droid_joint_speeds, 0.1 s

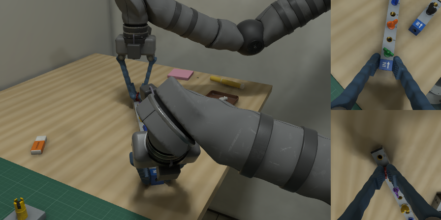R joints 46 13 -11 70 136 150 -133, 636 -296 846, 0 0 -100, -98 22 0, 4. L joints 45 13 -35 68 95 -101 -29, 624 24 820, 2 -58 -81, -100 -4 0, 24. Camera 686 507 1207, -14 -88 -46, -99 15 1

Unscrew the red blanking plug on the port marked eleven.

[0.13, 0.20, -0.40, -0.11, 0.56, -0.18, -1.39, 0.78, 0.00, 0.00, 0.00, -0.01, 0.00, 0.00, 0.00, 1.00]
